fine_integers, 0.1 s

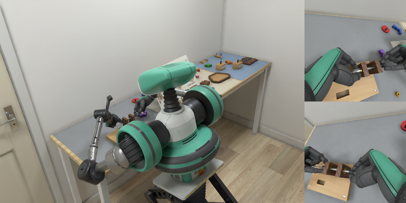R 537 -166 877, -22 74 -63, 93 -3 -36, 4, tips 16 33 124, 16 59 126, 6 44 64, -10 42 57, -22 41 52. L 536 -51 880, -26 -73 -63, -93 1 37, 3, tips 15 -34 124, 16 -59 125, 7 -45 63, -10 -43 56, -22 -42 51. Base. Camera -600 697 1773, 65 -57 -50, -69 -72 -6
53655,-16647,87731,-17672,-14571,-4189,370,1625,3301,12404,1594,5903,12598,619,4439,6414,-1044,4245,5730,-2164,4089,5246,53625,-5120,87958,17377,-14851,3872,312,1529,-3363,12412,1568,-5885,12535,664,-4464,6268,-991,-4253,5586,-2205,-4219,5068,0,0,0

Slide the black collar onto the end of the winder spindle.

53629,-16519,87689,-17674,-14573,-4189,35,1731,4092,12169,1714,5161,12351,614,4434,6396,-1061,4266,5692,-2121,4086,5305,53619,-5122,87969,17370,-14853,3873,0,1710,-4945,11861,1852,-4366,11985,660,-4467,6261,-1006,-4202,5650,-2178,-4217,5060,4,-12,0
